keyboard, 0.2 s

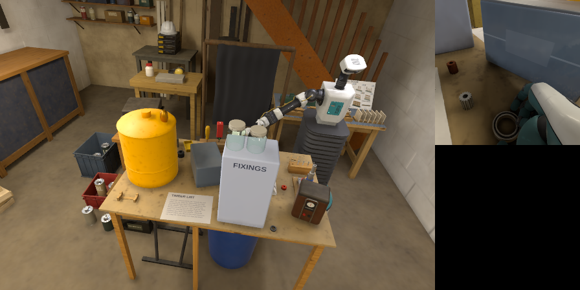R 168 1036 1247, 30 84 -46, -84 0 -54, 32, tips 15 15 108, 15 80 109, 6 44 74, -10 40 66, -22 39 60. Base. Camera 1038, 3 57 82, 100 -5 0

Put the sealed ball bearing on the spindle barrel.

> d1 f1 s1
